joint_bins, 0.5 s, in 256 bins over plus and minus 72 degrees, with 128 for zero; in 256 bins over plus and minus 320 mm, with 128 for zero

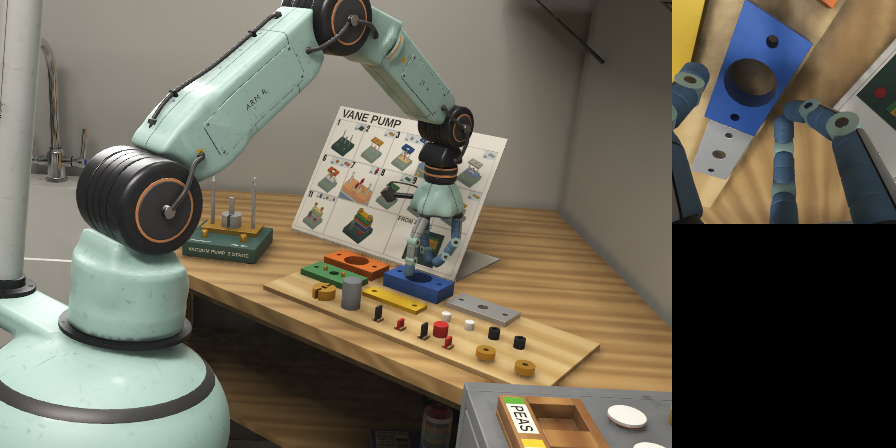R joints 8 40 79 2 52 -9, 573 -82 64, 1 0 -100, 100 0 1, 45, tips 0 -74 147, 7 4 147, -8 4 147. Torso joints 275. Base. Camera -626 -762 558, 76 57 -31, 62 -78 7

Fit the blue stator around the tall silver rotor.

128 131 129 128 125 128 80 128 128 128 128 128 128 128 128 128 128 128 128 128
